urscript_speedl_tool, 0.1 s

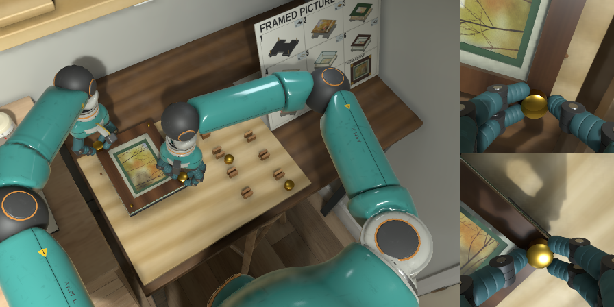R -30 858 406, 0 100 0, 98 0 -19, 16, tips 0 -17 145, 12 17 146, -12 16 145. L -234 858 477, -1 100 0, -67 -1 -74, 17, tips 0 17 145, 12 -15 146, -12 -18 147. Base. Camera 1728, 9 87 48, 100 -10 0

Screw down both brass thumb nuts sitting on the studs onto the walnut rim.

speedl(in_tool([0.003, -0.004, 0.006, 0.00, 0.00, 2.22]), a=5) # right
rq_move(252) # right
set_thumb([0.000, 0.000, 0.000]) # right
set_index([0.000, 0.000, 0.000]) # right
set_middle([0.000, 0.000, 0.000]) # right
speedl(in_tool([-0.002, -0.003, 0.000, -0.06, 0.08, 2.22]), a=5) # left
rq_move(252) # left
set_thumb([0.000, -0.012, 0.000]) # left
set_index([0.000, 0.000, 0.000]) # left
set_middle([0.000, 0.012, 0.001]) # left
set_base([0.000, 0.000, 0.00])
